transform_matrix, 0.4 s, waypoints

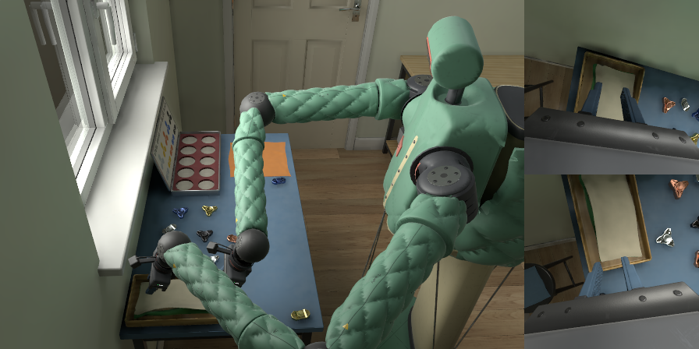R 643 338 125, 45 -6 -89, 19 -97 16, 34. L 839 376 126, 44 -7 -89, 19 -97 17, 34. Base. Camera 427 1175 1217, 10 -77 -63, -99 -14 2
right matrix: 0.874 0.190 0.447 0.643 0.243 -0.968 -0.063 0.338 0.420 0.164 -0.893 0.125; gripper: 0.034
left matrix: 0.876 0.185 0.445 0.839 0.242 -0.968 -0.074 0.376 0.416 0.172 -0.893 0.126; gripper: 0.034
base: 0.000 0.000 0.000

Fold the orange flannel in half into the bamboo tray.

right matrix: 0.876 0.191 0.443 0.642 0.232 -0.972 -0.040 0.334 0.423 0.138 -0.896 0.130
left matrix: 0.879 0.186 0.438 0.837 0.229 -0.972 -0.045 0.373 0.417 0.140 -0.898 0.131
